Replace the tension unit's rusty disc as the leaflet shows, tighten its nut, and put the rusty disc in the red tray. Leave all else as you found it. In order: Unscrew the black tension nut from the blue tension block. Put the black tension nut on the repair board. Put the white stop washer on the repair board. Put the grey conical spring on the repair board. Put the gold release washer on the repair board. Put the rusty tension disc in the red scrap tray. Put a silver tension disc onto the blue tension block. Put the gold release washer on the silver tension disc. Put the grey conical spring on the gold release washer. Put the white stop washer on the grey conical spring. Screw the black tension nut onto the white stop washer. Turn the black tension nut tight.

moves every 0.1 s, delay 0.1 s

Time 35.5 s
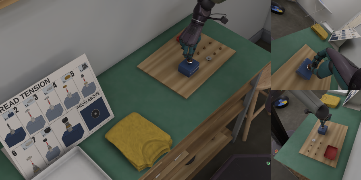C550 R562770532500600500443500418016t515530624i524561625m506561625r490543556l478542551e628656524

R500500499500506500500t501496500i500504500m500504500
R500500500500513500500t501494500i500507500m500508500r500499502l500499501
R500499500500522500500m500508500r500500504l501497503
R500499500500535500500t500498500m500504500r500499504l501498505
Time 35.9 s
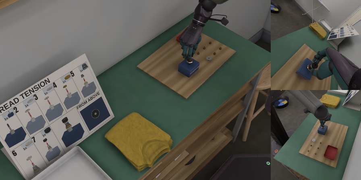C550 R562770531500600500436500423027t515525624i524567625m506567625r490542557l478541551e629655524

R500499500500549500500r500497504
R500499500500561501500r500497504l500500502
R500499500500567501500r500498504l500500502
R502499500500569500500r500500502
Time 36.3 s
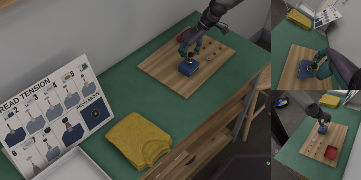C550 R561770531500600499405499469030t515524624i524569625m506569625r490540563l478539556e635650523

R504499500500568499500r500500502l501500502e537516515
R504499499500568499500r500501502e530529520
R504499499500569499500l500500502e512534519
R502498499501570500500e487531514
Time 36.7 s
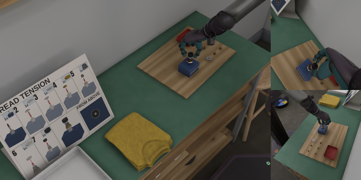C550 R562771532500600499411501545031t515524624i524569625m506569625r490540566l479539558e647652526

R501498499501570500500l500500501
R500498498501570500500e452523502
R501499499501570499500
R501499498501570499500e448526496
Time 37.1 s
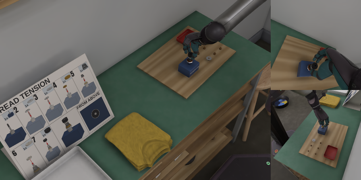C550 R562770532499600499470501595031t515524624i524569625m506569625r490540566l478539559e640661530

R501499498501570499500
R500499497501570499500
R500500497500570499500
R500500497500570499500e470534496
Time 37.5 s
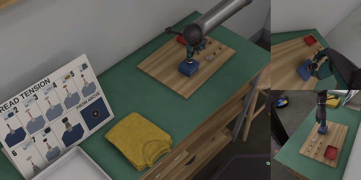C550 R562770532499600500548500588031t515524624i524569625m506569625r490540566l478539559e624669528

R500500498500570499500
R501500499499570499500e479524495
R501500499499570499500
R500499499500570500500
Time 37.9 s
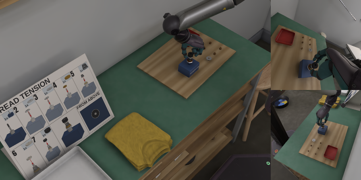C550 R562770532500600500596500526031t515524624i524569625m506569625r490540566l478539559e615679527

R500499499500570500500
R501499500500570500500
R501499500499569500500
R501499500499569501500
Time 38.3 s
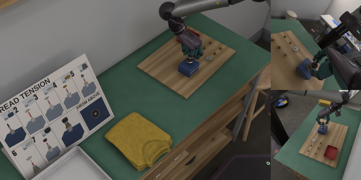C550 R562770531500600501586500449031t515524624i524569625m506569625r490540566l478539559e616685528

R501499501500570501500e546511518
R501499501500570501500
R501499500499570501500
R501499500499570501500
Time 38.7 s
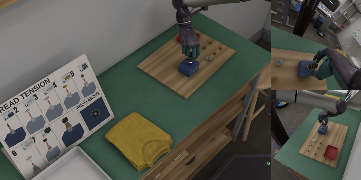C550 R562771532501600501523501403031t515524624i524569625m506569625r490540566l478539559e629688534

R501499500499570501500
R501499500500570501500
R501499499500570501500e558475499
R501498499500566501500
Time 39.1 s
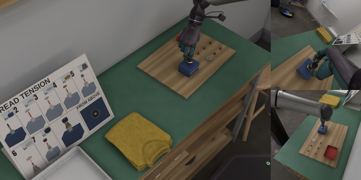C550 R562771532501600500446501416031t515524624i524569625m506569625r490540566l478539559e649685537

R501498499500556502500
R501498499501541502500
R501499499501524502500
hold
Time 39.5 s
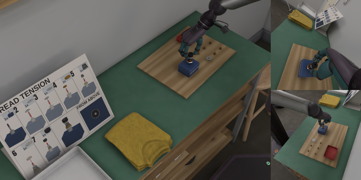C550 R562770532501600499408501461031t515524624i524569625m506569625r490540566l478539559e660673535

hold
hold
hold
Rt500505500i499496500m500496500
R500498498
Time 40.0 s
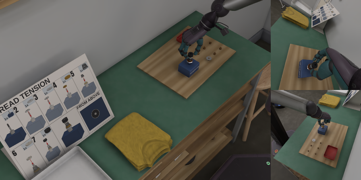C550 R562770532500600500406500467031t515524624i524569625m506569625r490540566l478539559e660670534

R500498499500499500500t500505500i500495500m500495500
Rt500505500i500496500m500495500
R500499499500499500500t500505500i500496500m500495500
R501500499500498500500t500499500i500495500m500495500
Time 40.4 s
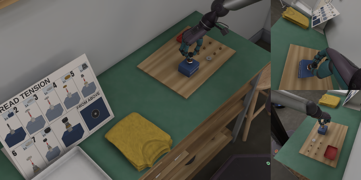C550 R562770532500600500406500466020t515529625i524563625m506564625r490540566l478539559e660670534

R501500499500496500500t500503499i500499500m500499500
R501500499500493500500t500512497i499497499m500497499r500500499l501500499
R501500499500485500500t501520494i499493497m500494496r500500497l501500497
R500499499500474500500t502523492i498490496m499491495
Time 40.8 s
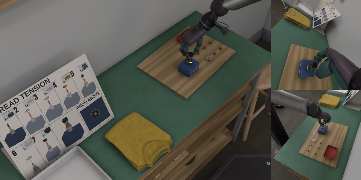C550 R562770532500600500407500462017t515530625i524562626m506562626r490540566l479539559e661672534

R500499499500458500500r500500497l501500497
R500499499500445500500i498490496m500490496r500500497
R500499499500436500500r500500497l501501498
R500499499500432500500r500500497l500500498
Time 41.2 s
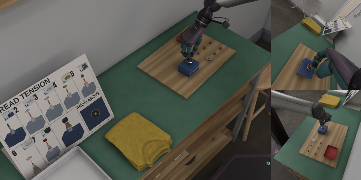C550 R562770532500600500430500429015t515532624i523562625m506561625r490540562l479539556e658682536

R500499499500430500500
R500499499499430500500i498489497m499490496r500501497l500500498
R500499499500430499500
R500499499500430499500
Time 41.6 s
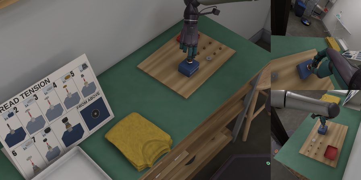C550 R562770532499600500501500400015t516532624i524562625m506561625r490540559l479539553e639690536

R500499499500429499500r500501498l500501499
R500499499500429499500
R500499499501429499500e462481482
R501499499501430499500r499501499l500501499
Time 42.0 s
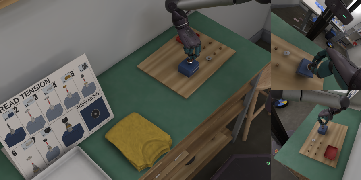C550 R562770532499600499572500431015t516532624i524562625m506561625r490542557l479540552e621689531

R501499499501430499500
R501499500501430499500
R501499500501429499500
R501499500501429500500
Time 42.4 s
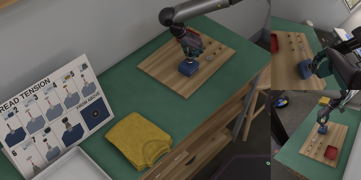C550 R562770531499600500600501504015t516532624i524562625m506561625r490542556l478541551e614681527

R501499500501430500500
R501499500501430500500
R500499500500431500500
R501499500500431500500
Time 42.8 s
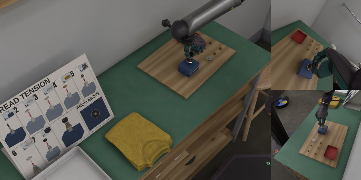C550 R562770531500600500566500575015t515532624i523561625m506561625r490542556l478541551e618670526

R500499500500431500500e540474505
R501499500501430500500
R501499500501430500500e551480505
R501499499500430500500
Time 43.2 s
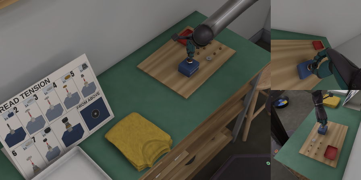C550 R562770532500600500492500600015t514531624i523560625m506561625r490542556l478541551e630661527

R501499499500430501500
R501500499500430501500
R501500500500430501500
R500499500500431501500
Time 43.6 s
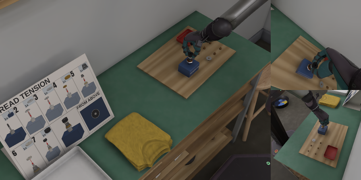C550 R562770532501600500423501563015t515531624i523560625m506560625r490542556l478541551e645654527

R500499500499431501500
R500499500499431501500e470497493
R500499500499430500500
R500499500499432500500
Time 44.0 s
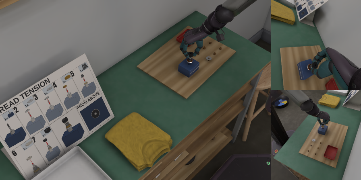C550 R562770532500600501401500489015t515530624i523560625m506560624r490542556l478541551e640648523

R501500500499440499500
R501500500499452499500
R500500500499470499500
R500500500500485500500
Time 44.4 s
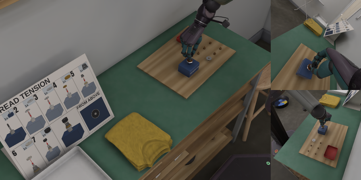C550 R562770532500600500432500426015t515531624i523561625m506560625r490542556l478541551e631654524

hold
hold
hold
hold
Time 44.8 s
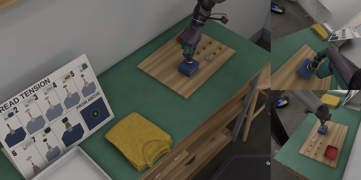C550 R562770532500600500443500418015t515531624i523561625m506560625r490542556l478541551e629656524

R500500499500501500500t501512497i499495498m500496498
R500500499500502500500t499500500i500499500m500499500
R500500499500504500500t500498500i500502500m500502500
R500500500500507500500t500496500i500504500m500504500
R501500500500516500500t500494500i500508500m500508500r500499502l500499501
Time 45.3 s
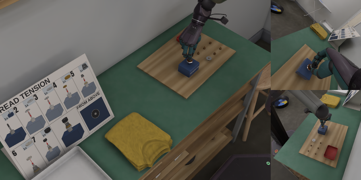C550 R562770531500600500440500420019t515528625i524562625m506562625r490542556l478541551e629655524

R501499500500527500500r500498506l501498505e511488497
R501498499500542501500t500498500r500500505
R500498499500556501500i500501500r500500503
R501499499500564501500r500500502l500500502
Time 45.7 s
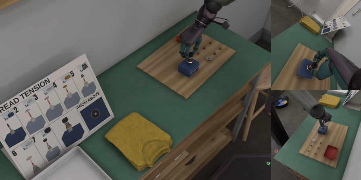C550 R562770531500600500417500444031t515524625i524570625m506569625r490541561l479539555e632652524

R502500500500568500500r500500502
R503500500500570500500r500500502l500500502
R504500499500570499500r500500502
R504499499500570499500r500500502l500500502e519531519
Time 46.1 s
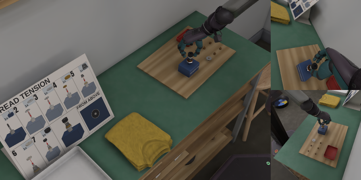C550 R561770532499600500402500518031t515524625i524570625m506569625r490541563l478539557e642649524

R503498499500570500500r500500502e496531515
R502498499501570500500e474528510
R501498499501570500500r500499501l501500501
R500499499501570499500e448523499
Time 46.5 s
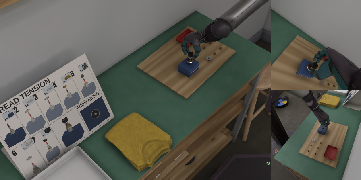C550 R562770532500600499445501583031t515524625i524570625m506569625r490541565l478539559e644658529

R501499498501570499500
R501499497501570499500
R501499497501570499500e453529494
R500499498500570499500
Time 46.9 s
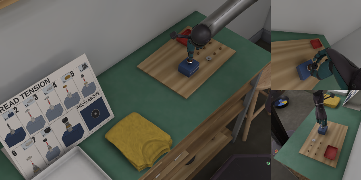C550 R562770532499600500522501598031t515524625i524570625m506569625r490540566l479539560e628665528

R500500498500570499500
R500500498500570499500
R500500498500570499500
R500499498500570499500e485524497
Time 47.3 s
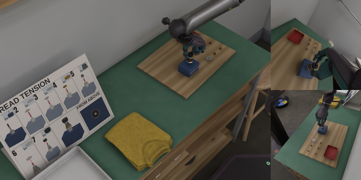C550 R562770532500600500585500552031t515524625i524570625m506569625r490540566l479539560e617674527

R500499499499570500500
R500499500500570500500
R501500500500570500500
R501500500500569500500
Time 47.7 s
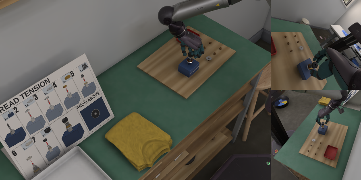C550 R562770531500600501597500475031t515524625i524570625m506569625r490540566l479539560e614682527

R501499500499569501500
R501499500499570501500
R501499501499570501500
R501499500500570501500
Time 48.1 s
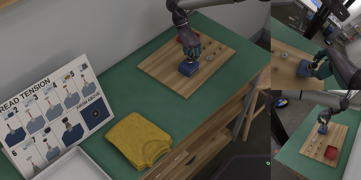C550 R562770531500600500549500413031t515524625i524570625m506569625r490540566l479539560e622687531

R501499500500570501500e563498515
R501499500500570501500
R501499500499570501500e569489506
R501498500500570501500
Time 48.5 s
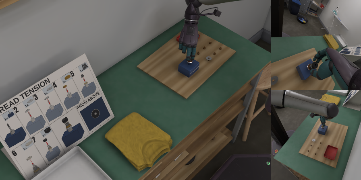C550 R562770532501600501472501404031t515524625i524570625m506569625r490540566l479539560e642686536

R501499500500569501500e556478497
R501499499500560502500
R501498498500548503500
R500498498501530502500
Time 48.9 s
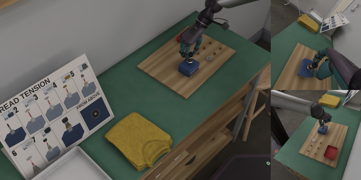C550 R562770532502600499414501449031t515524625i524570625m506569625r490540566l479539560e659679536

R500498498501516502500
hold
hold
R501500500500500500500
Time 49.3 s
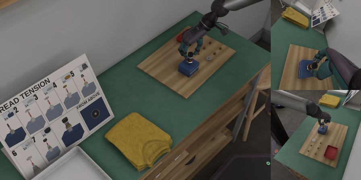C550 R562770532500600500406500467031t515524625i524570625m506569625r490540566l479539560e661671534

hold
hold
hold
R501498499t500506500i500495500m501496500
hold
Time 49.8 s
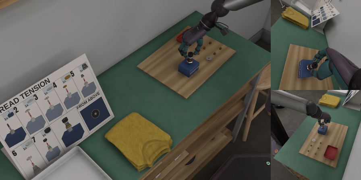C550 R562770532500600500406500467031t515524625i524570625m506569625r490540566l479539560e661672534

R500498499500499500500t500506500i500495500m500496500
Rt500505500i500495500m500496500
R500499499500499500500t500500499i500495500m500496500
R500499499500498500500t500500499i500495500m500496500
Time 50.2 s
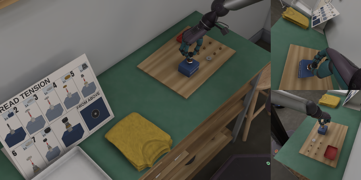C550 R562770532500600500406500466020t515529625i524563625m506564625r490540566l479539560e662672534

R501500499500496500500i500500499m500495500
R501500499500493500500t501507499i499497499m500499500
R501500499500485500500t501516496i499494498m500497498r500500497l500500498
R501499499500474500500t501518495i499492498m499495497
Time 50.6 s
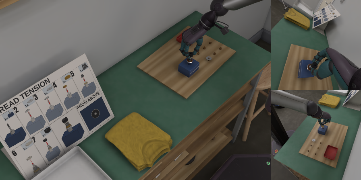C550 R562770532500600500407500462018t515528624i524562625m507561626r490540566l479539560e662673534

R500499499500458500500t501516496r500500497l501500497
R500499499500445500500r500500497
R500499499500436500500t502517495i498491497m500493497l501501498
R500499499500432500500t502519494i498489497m500492497r500500497l500500498
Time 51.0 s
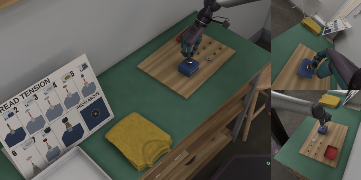C550 R562770532500600500430500429016t515531624i524561626m506562625r490540562l479539556e658684537

R500499499500430500500t502520493i498488496m500491496l500500498
R500499499499430500500r500501497l500500498
R500500499500429499500r500501497l500501498
R500499499500430499500t503520493l500501498
